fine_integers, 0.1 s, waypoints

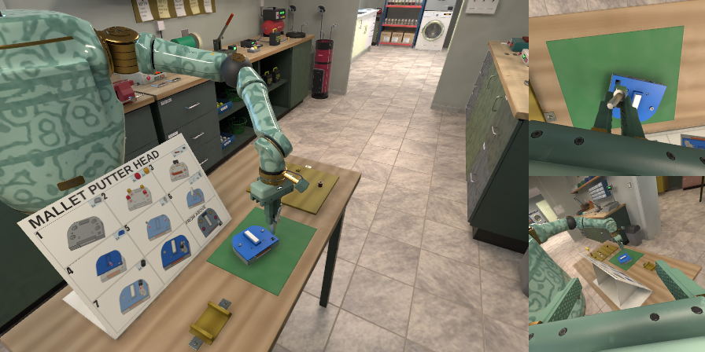R 348 -284 432, 23 94 -26, 95 -28 -14, 110. L 497 382 89, 6 -6 -100, 1 -100 6, 12. Base. Camera 939 -11 622, -64 53 -56, 65 76 -1
34787,-28361,43162,-16649,-11158,-11320,11000,49658,38184,8890,30792,229,844,1237,0,0,0

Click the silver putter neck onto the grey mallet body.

34732,-28313,43134,-16641,-11164,-11328,11000,49811,38055,7690,30787,232,932,593,0,-24,0
